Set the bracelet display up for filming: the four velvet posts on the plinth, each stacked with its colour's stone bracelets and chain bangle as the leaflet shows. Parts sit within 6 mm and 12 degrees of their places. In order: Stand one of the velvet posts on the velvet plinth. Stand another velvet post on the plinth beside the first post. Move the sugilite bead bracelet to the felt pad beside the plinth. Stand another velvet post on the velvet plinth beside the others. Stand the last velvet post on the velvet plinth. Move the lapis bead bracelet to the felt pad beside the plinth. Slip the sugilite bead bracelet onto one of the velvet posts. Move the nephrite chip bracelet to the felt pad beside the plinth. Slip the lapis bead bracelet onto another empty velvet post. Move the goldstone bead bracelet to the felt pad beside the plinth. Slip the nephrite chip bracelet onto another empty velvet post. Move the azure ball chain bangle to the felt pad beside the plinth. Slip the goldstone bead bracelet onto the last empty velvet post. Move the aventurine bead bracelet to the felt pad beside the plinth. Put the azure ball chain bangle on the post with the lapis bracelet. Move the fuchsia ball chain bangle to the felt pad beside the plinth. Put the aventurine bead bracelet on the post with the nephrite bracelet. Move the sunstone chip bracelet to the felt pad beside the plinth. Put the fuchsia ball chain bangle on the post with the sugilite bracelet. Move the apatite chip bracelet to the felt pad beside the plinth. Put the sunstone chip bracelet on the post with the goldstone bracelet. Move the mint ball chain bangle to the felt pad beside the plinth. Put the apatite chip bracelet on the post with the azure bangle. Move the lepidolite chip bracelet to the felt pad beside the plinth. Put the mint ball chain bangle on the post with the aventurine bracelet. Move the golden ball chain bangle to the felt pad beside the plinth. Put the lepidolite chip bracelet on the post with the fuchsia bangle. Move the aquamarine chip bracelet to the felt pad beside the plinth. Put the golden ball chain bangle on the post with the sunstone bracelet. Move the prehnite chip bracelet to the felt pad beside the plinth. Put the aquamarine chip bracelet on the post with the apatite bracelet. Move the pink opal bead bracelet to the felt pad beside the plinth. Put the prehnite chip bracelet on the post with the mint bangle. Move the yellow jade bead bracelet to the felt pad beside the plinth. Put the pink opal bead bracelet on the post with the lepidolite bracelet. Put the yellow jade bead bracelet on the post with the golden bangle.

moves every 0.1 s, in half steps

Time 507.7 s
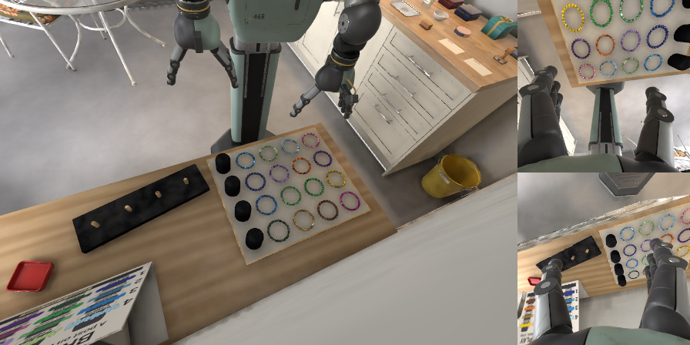C560 R478597368500600500598500520126t500425645i523574647m500574647r477574647e421513419 L556617367501600501402501481126t500576645i523426647m500426647r477426647e615537409

R501498504 L501498502
B501497501
L501500504 B503489505
B507478510
B510467515
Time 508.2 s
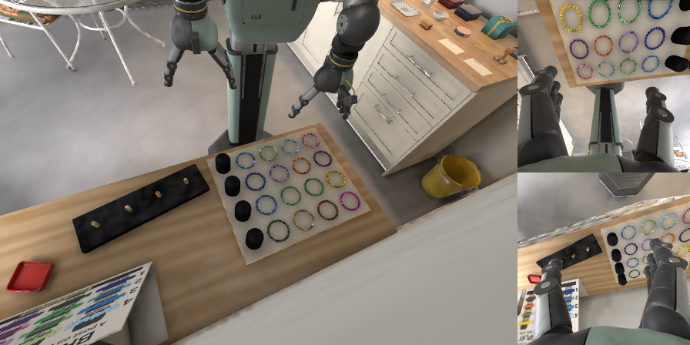C560 R476597365500600500598500522126t500425645i523574647m500574647r477574647e417513415 L554617365500600500402500478126t500576645i523426647m500426647r477426647e612537408

B513457519
B515450522
B517444524
B519441526
B520439528
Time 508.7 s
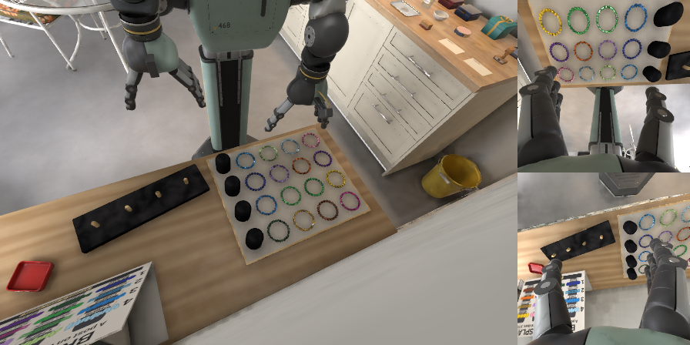C560 R459597346501600500595499531126t500425645i523574647m500574647r477574647e398513392 L537617353501600501405501470126t500576645i523426647m500426647r477426647e593537402

B519439528
B519440527
B517445524
B515451521
R504498505 B512460518
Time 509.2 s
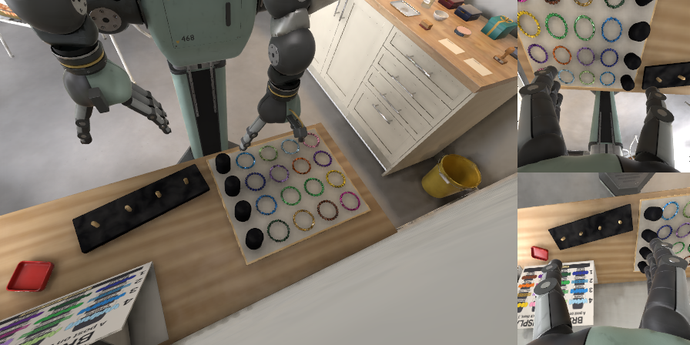C560 R444597325501600500592499539126t500425645i523574647m500574647r477574647e379513365 L521617339501600501408501461126t500576645i523426647m500426647r477426647e572537393

B510469514
B506478510
L504498505 B503490505
hold
hold
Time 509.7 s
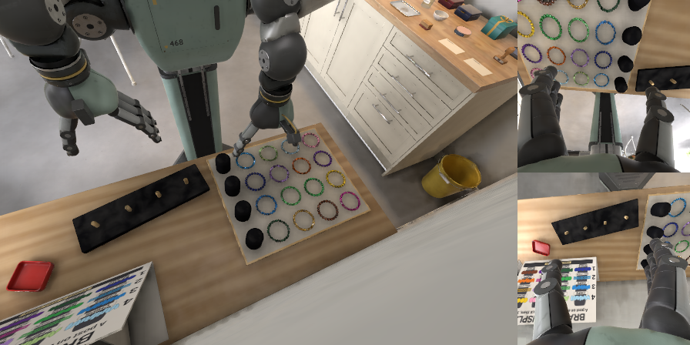C560 R441597320501600500591499541126t500425645i523574647m500574647r477574647e374513356 L518617336501600501409501459126t500576645i523426647m500426647r477426647e566537391

hold
hold
hold
Li500499500r500499500
L501498504i500494497r500494497
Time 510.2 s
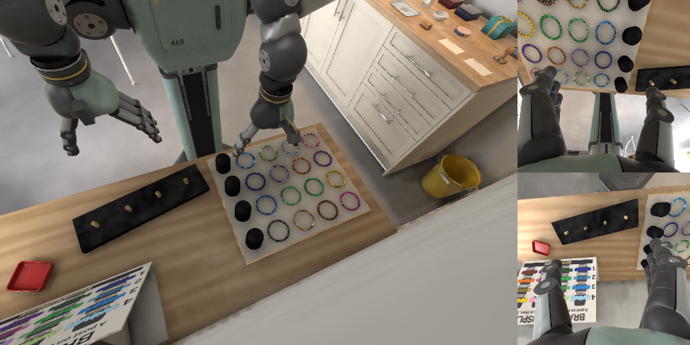C560 R441597320501600500591499541126t500425645i523574647m500574647r477574647e374513356 L518617336501600501409501459126t500576645i523425646m500426647r477425646e566537390

Li500484492r500484492
Li500480488r500480488
Li500483489r500483489
Li500487491r500487491
hold
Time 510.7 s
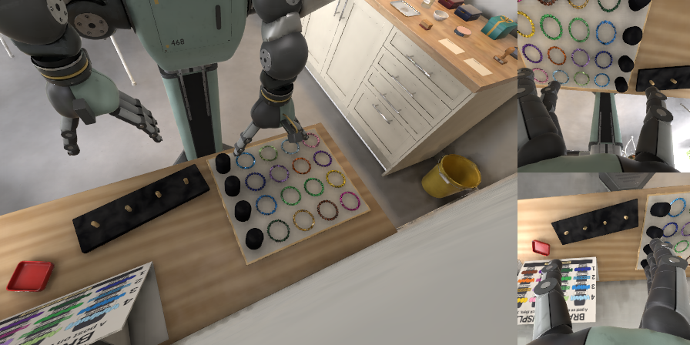C560 R441597320501600500591499541126t500425645i523574647m500574647r477574647e374513356 L518617336501600501409501459126t500576645i523401632m500426647r477401632e566537390

Li500495496r500495496
R501498504
Rt500502500i500498500m500498500r500498500 L507500502500498500500t500497500m500503500
Rt500506500i500494500m500494500r500494500 L525500500500494500500t500494500m500506500e506492513
Rt500509500i500491500m500491500r500491500 L548502498500488500500t500491500m500509500e511480526
Rt500510500i500490500m500490500r500490500 L575504498498482501500t500490500m500509500e515472539
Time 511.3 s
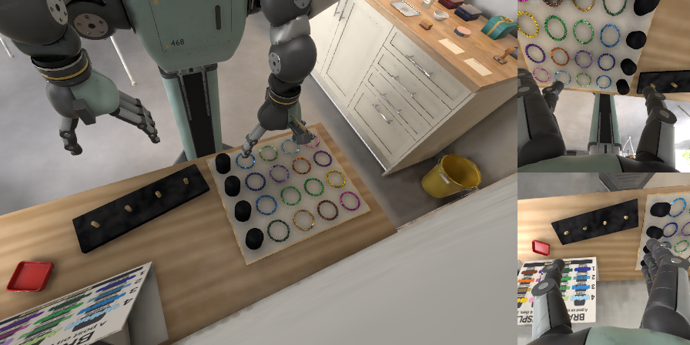C560 R441597320501600500591499541119t500430646i523567647m500567647r477567647e374513356 L523617336501600501411501455119t500570645i523399631m500433647r477399631e567535393

Rt500509499i500490499m500490499r500490499 L595506495498476501500t500490500m500510500e515468545
Rt500508499i500490499m500490499r500490499 L604506494498474501500t500492500m500510500e514472540
Rt500506500i500490500m500490500r500490500 L606504494498474501500t500494500m500511500e519490530
Rt500506500i500490500m500490500r500490500 L606506494500474500500t500494500m500511500
Rt500507500i500489500m500489500r500489500 L604508494499474498500t500494499m500511499
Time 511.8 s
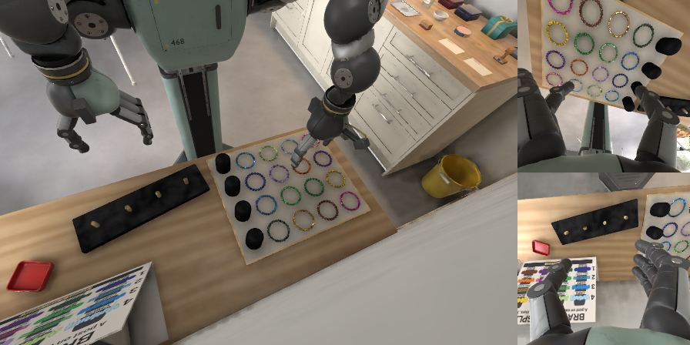C560 R442597320501600500591500541092t500441645i523551647m500551647r477551647e374513356 L550619334499600501424500435091t500558646i523399631m500449647r477399631e573531403

Rt500508500i500490500m500490500r500490500 L602508495499474498500t500493499m500511494
Rt500509500i500495500m500495500r500495500 L602506495499474498500t500492499m500511490
Rt500510500i500496500m500496500r500496500 L602506495497474499500t500492500m500511487
Rt500509500i500498500m500498500r500498500 L597506494497474499500t500491497m500510490
Rt500502500i500496500m500496500r500496500 L583506497500478500500t500491493m500510493
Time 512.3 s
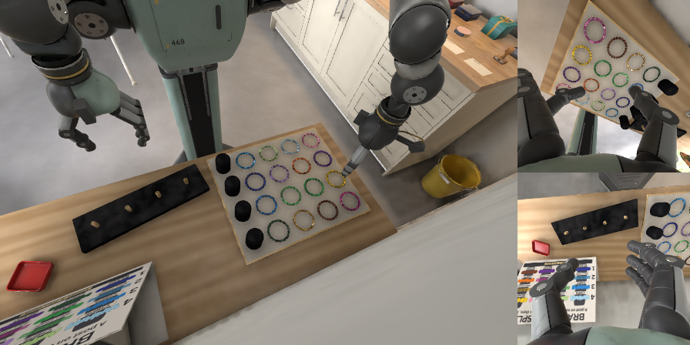C560 R442597320501600500591500541070t500453645i523542646m500542646r477542646e374513356 L578622331500600500442500418062t500547645i523399631m500468633r477399631e578536405

Rt500498499i500499500m500499500r500499500 L560504496500486500500t500491490m500510497
Rt500500499 L531500498499494498500t500491488m500509499
L509498501t500491490m500510500
Rt500509500i500496500m500496500r500496500 L499498503t500491493m500505500
Rt500502500i500501500m500501500r500501500 Lt500492497m500505500
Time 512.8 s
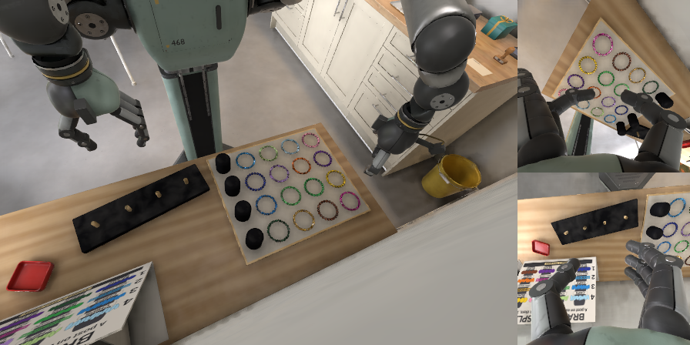C560 R442597320500600500591500541068t500454645i523540646m500540646r477540646e374513356 L587623331500600500448500415035t500533630i523399631m500480631r477399631e579537404

Rt500502500 Lt500493500
Ri500502500m500502500r500502500 Lt500494501
Lt500494501
Lt500495500
R498498505 L498496505t500495500
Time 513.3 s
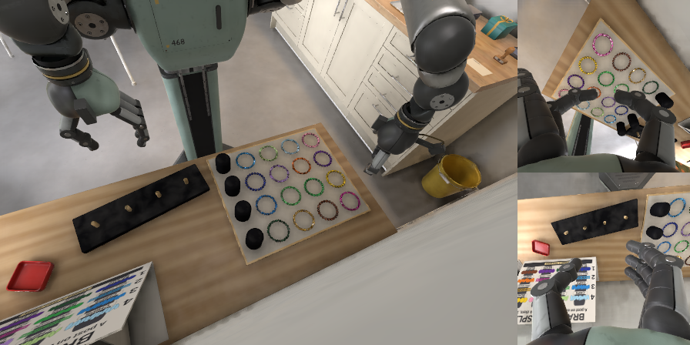C560 R442597320500600500591500541065t500457645i523541646m500541646r477541646e374513356 L587623331500600500448500415021t500523629i523399631m500484631r477399631e579537404

Lt500495499
Lt500498499m500503499
Lm500500501
Lm500501500
Lt500498500i500497498m500499500r500497498
R499498503
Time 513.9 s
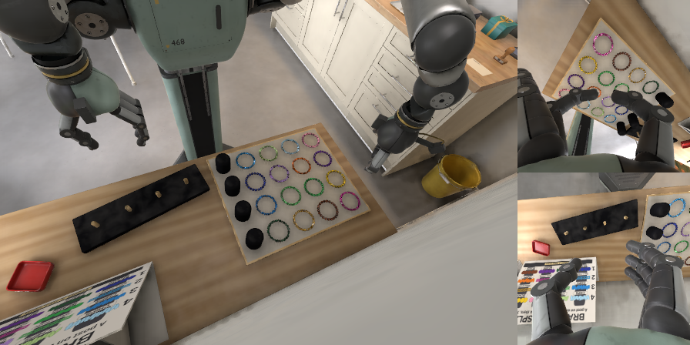C560 R442597320500600500591500541065t500457645i523541646m500541646r477541646e373513356 L587622331500600500448500415017t500519629i523399631m500485631r477399631e579537405

R494496502
R489496498499504498500 Li500499499r500499499
R483496493497506497500
R476494491497508497500e482504510 L497498503
R469492489496510495500e478504516
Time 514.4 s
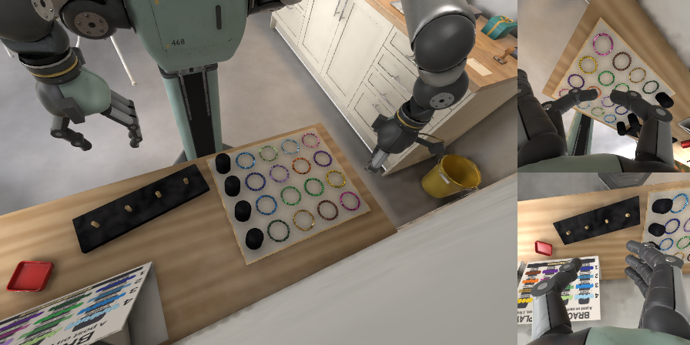C560 R438596318502600499593498538065t500457645i523541647m500541646r477541647e370514358 L587622331500600500448500415016t500518629i523397629m500484630r477397629e579537405

R464492487498512494500e470508517
R458492487497512492500e465512516
R452494484495514491500e460516520
R451496485497516491500e456520521
R447498488499516490500e455524522
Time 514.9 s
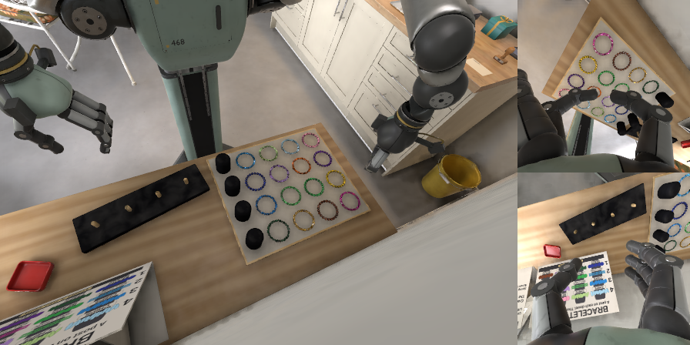C560 R427595314510599495596492526065t500457645i523541647m500541647r477541647e359518364 L586622331500600500448500415016t500518629i523397629m500484630r477397629e579537405

R448502490498516488500e451528523
R447508493497518486500e448536522
R449514494499516485500e450542521
R453520497501514485500e451548519
R458526500503514484500e450556515
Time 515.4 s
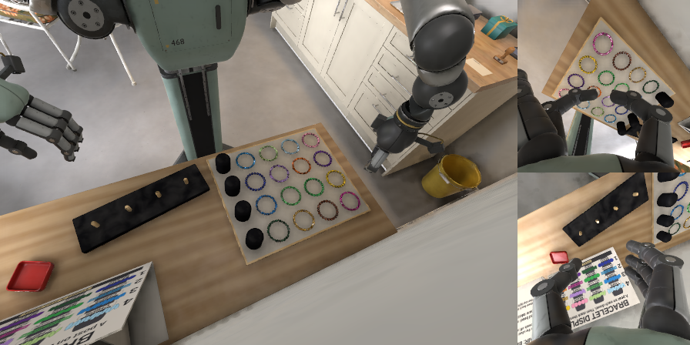C560 R413598311523597493597478511065t500457645i523541647m500541647r477541647e343529371 L586622331500600500448500415016t500518629i523397629m500484630r477397629e579537405

R467530503503512484500e453560512
R479536505505510484500e458566506
R488542508506508481500e462572500
R499546509506504481500e466576495
R513548513507500483500e474578486
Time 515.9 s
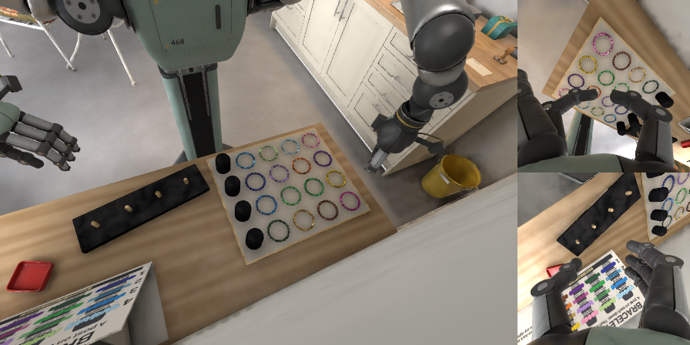C560 R409608312539592495592461502065t500457645i523541647m500541647r477541647e331549373 L586622331500600500448500415016t500518629i523397629m500484630r477397629e579537404

R526548514507496483500e485578475
R537548517507494485500e490578470
R549546519506490485500e500578462
R558542521506486487500e507578451
R567538524504482488500e517572444
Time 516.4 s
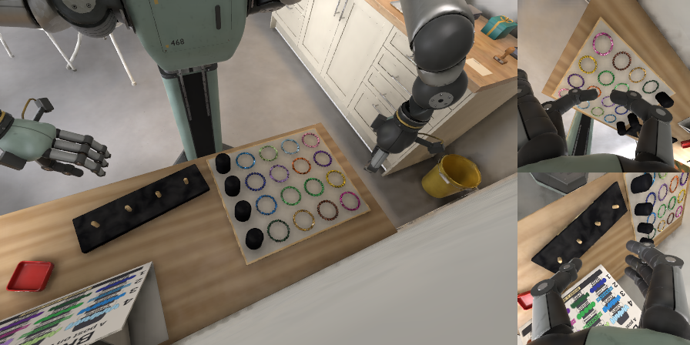C560 R420621316552585504585448505065t500457645i523541647m500541647r477541647e329570365 L586622331500600500448500415016t500518629i523397629m500484630r477397629e579537404

R573534528503480490500
R575528529502478495500e533554436
R574526532501474497500e542546431
R575522534497472499500e548534429
R569520536496472501500e551520432
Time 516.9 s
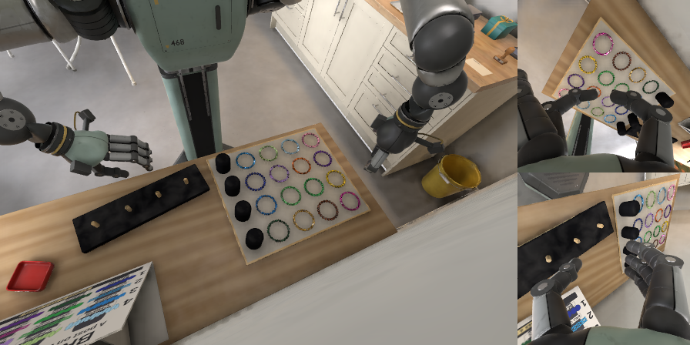C560 R440630323554582518579443523065t500457645i523541647m500541647r477541647e338583348 L586622331500600500448500415016t500518629i523397629m500484630r477397629e579537405

R563516536495472504500e555508437
R557514536492472507500e558496436
R548514534491474510500e558486440
R540514531489474512500e561480443
R532512525487474513500e559472450
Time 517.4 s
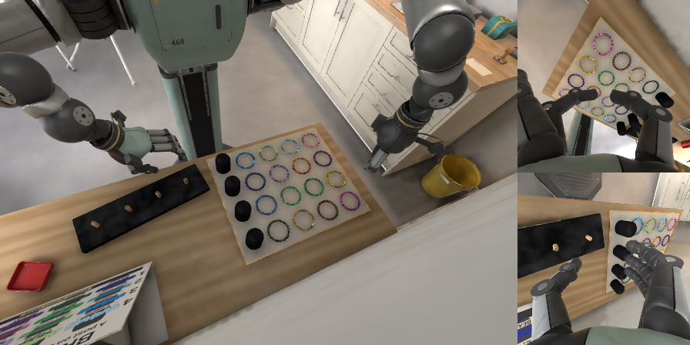C560 R454635332542588525574452547065t500457645i523541647m500541647r477541647e353581332 L586622331500600500448500415016t500518629i523397629m500484630r477397629e579537405

R522512522486476515500e559464457
R515512518486478515500e558460465
R508510512484478516500e555456471
R503510508484480516500e551454476
R499508503484484516500e549454481
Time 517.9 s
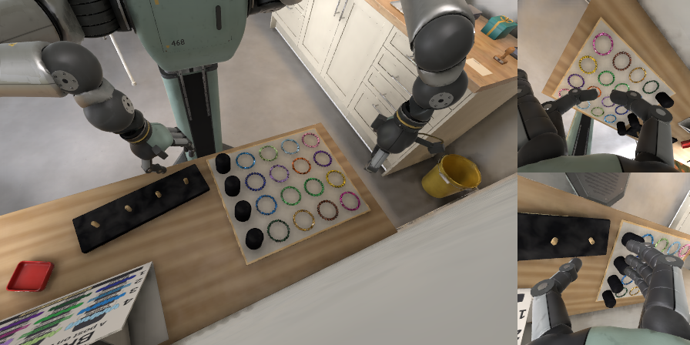C560 R458638335525595520568468566065t500457645i523541647m500541647r477541647e368570323 L586622331500600500448500415016t500518629i523397629m500484630r477397629e579537405

R493506498484486516500e546456486
R490504495484488516500e543458490
R489502493486490515500e540460493
R489500493487490513500e532464495
R489500491489492510500e527468499
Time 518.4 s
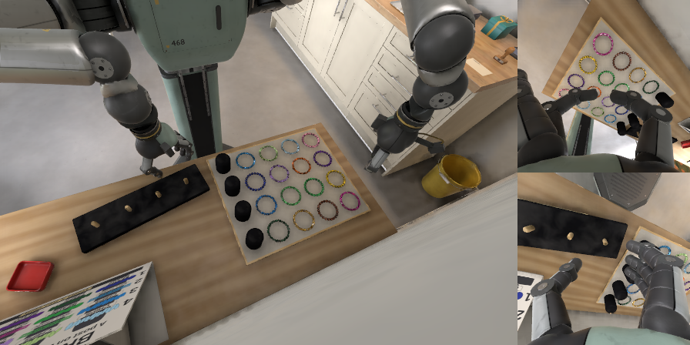C560 R455640333508599508562489577065t500457645i523541647m500541647r477541647e378558321 L587622331500600500448500415016t500518629i523397629m500484630r477397629e579537405

R487500494489494510500e525470500
R489498493491494510500e523478499
R492498494494496506500e517484501
R494498496495498504500e511488501
R496498499e507490502
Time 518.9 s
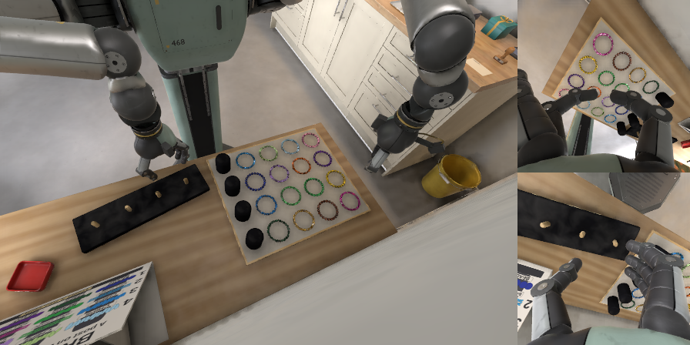C560 R453640331501600500560499580065t500457645i523541647m500541647r477541647e382553321 L587622331500600500448500415016t500518629i523397629m500484630r477397629e579537405

Re504496501
hold
hold
R517504511500494500500e524490496
R536508524500488500500e551474495
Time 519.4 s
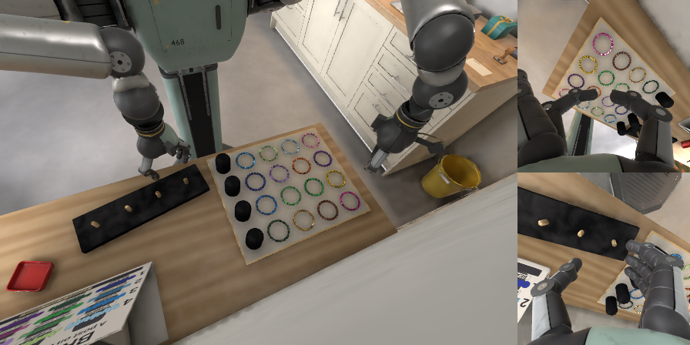C560 R455641332500600500557500582065t500457645i523541647m500541647r477541647e384551321 L586622331500600500448500415016t500518629i523397629m500484630r477397629e579537405

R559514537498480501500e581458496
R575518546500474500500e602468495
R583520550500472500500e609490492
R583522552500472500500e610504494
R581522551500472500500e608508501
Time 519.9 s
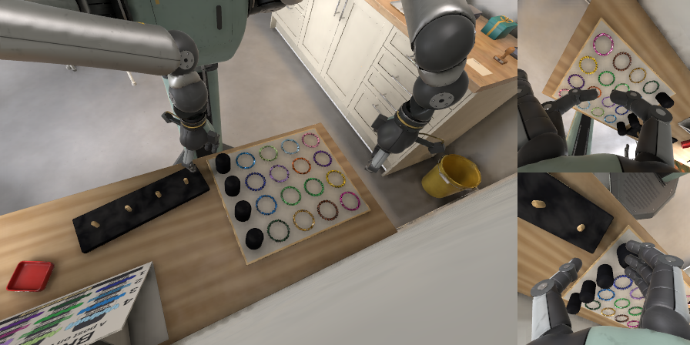C560 R476647345499600500535500594065t500457645i523541647m500541647r477541647e411545320 L587623331500600500448500415016t500518629i523397629m500484630r477397629e579537405

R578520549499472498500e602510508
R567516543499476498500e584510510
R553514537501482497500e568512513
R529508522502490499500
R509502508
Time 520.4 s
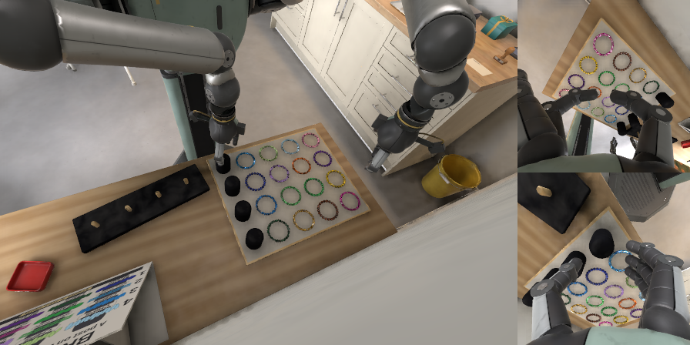C560 R490650354499600500519500598065t500457645i523541647m500541647r477541647e432547322 L587623331500600500448500415016t500518629i523397629m500484630r477397629e579537405

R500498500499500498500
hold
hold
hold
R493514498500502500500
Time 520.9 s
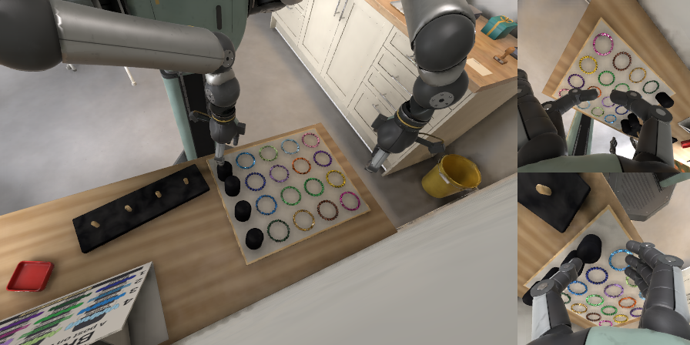C560 R491651353500600500519500598065t500457645i523541647m500541647r477541647e432547322 L587622331500600500448500415016t500518629i523397629m500484630r477397629e579537405

R489530493
R489546491500502500500
R489556493
R493556498
R495554504i500498500m500498500r500498500
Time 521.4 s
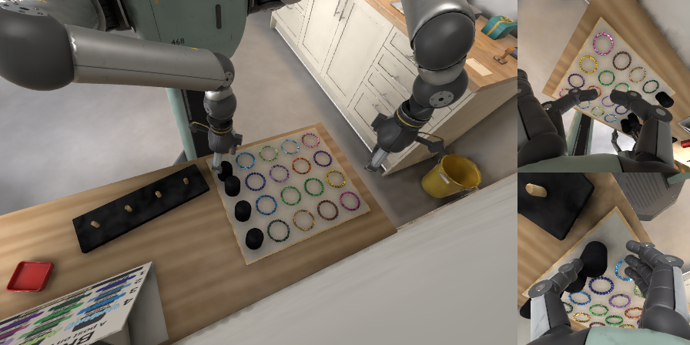C560 R489660351500600496521503598063t500459642i523541647m500541647r477541647e433553320 L586622331500600500448500415016t500518629i523397629m500484630r477397629e579537405

R496552506i500495500m500495500r500495500
R496548506511500501500i500491500m500491500r500491500
R501502496502500499500t500500505i500501500m500501500r500501500
hold
Rt500499505
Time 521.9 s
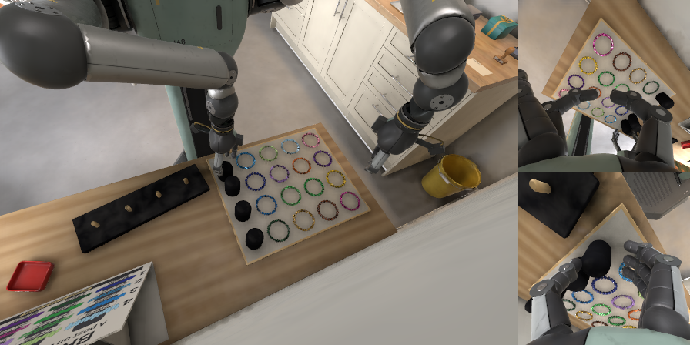C560 R489661350499600492522508597064t500457645i523538647m500538647r477538647e436553322 L587623331500600500448500415016t500518629i523397629m500484630r477397629e578538404

Rt500501503
hold
R497490503
R499476498t500502500
R502468493502506499500t500501499
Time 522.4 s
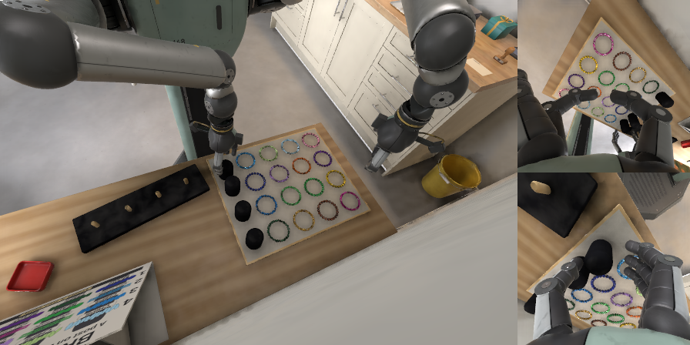C560 R490658350500600495522505597063t500458647i523539646m500539646r477539646e434553321 L587622331500600500448500415016t500518629i523397629m500484630r477397629e579537405

R502472489506520500500t500500498
R503476484508530499500
R502478482508534499500
R501482485508528497500
R501488491504516499500
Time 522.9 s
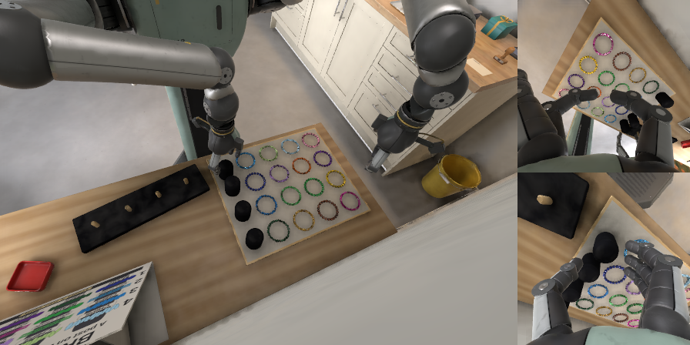C560 R491652346500600502545498589063t500458645i523540646m500540646r477540646e428552320 L587622331500600500448500415016t500518629i523397629m500484630r477397629e579537405

R501494497
R500498500
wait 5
R496500501
hold
R496498499
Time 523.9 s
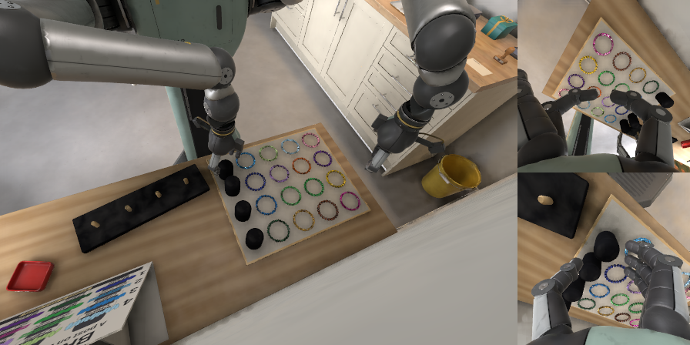C560 R491652345500600502546499589063t500458645i523540646m500540646r477540646e428552319 L587622331500600500448500415016t500518629i523397629m500484630r477397629e579537405

hold
hold
R501524508500490500500
R503550514499482498500e525524498
R501564510497486499500
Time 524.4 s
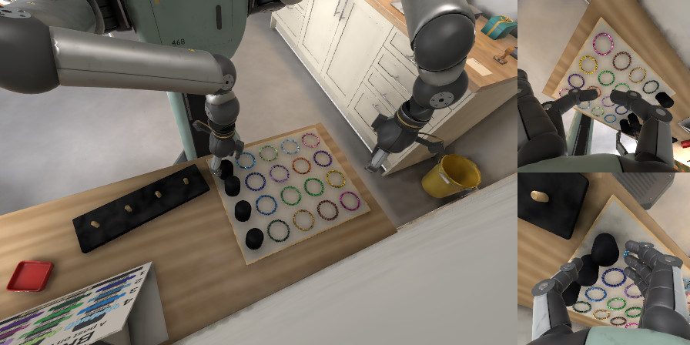C560 R491658347500600502540498592063t500458645i523540646m500540646r477540646e430554319 L587622331500600500448500415016t500518629i523397629m500484630r477397629e579537405

R499560504t500502500i500498500m500498500r500498500
R497538503t500505500i500495500m500495500r500495500
R496514501t500509500i500491500m500491500r500491500
R496502501t500511500i500489500m500489500r500489500
Rt500512500i500489500m500489500r500489500
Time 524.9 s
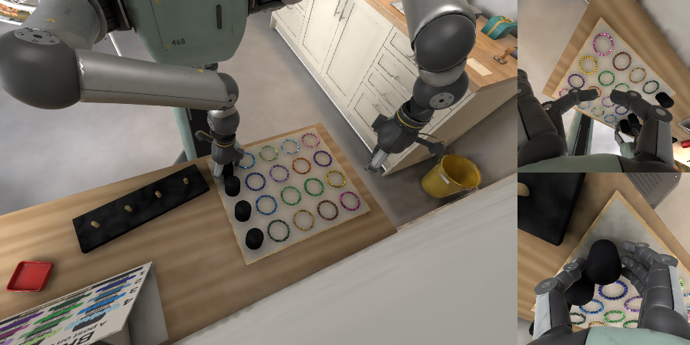C560 R491667347500600501538499593049t500465645i523532647m500532647r477532647e433560318 L587622331500600500448500415016t500518629i523397629m500484630r477397629e579537405

Rt500512500i500489500m500493500r500489500
R498498501t500504499i500501500m500498499r500501500
Rt500507497i500501499m500494498r500501499
Rt500511496i500500498m500490497r500499498
R496496501m500490498
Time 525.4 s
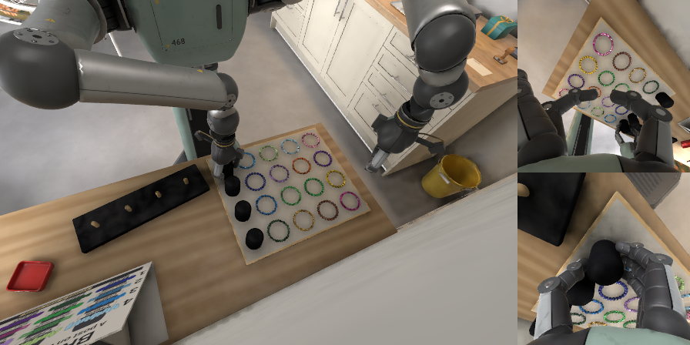C560 R491666347500600501538499593045t500470645i523526646m500533647r477525646e433560318 L587622331500600500448500415016t500518629i523397629m500484630r477397629e579537405

R488482496500496500500t500512497i500496499m500487497r500496499
R473468488500492500500i500496500m500485498r500496500
R444464473502482499500
R419466460502474499500
R408466453500470500500e398470497
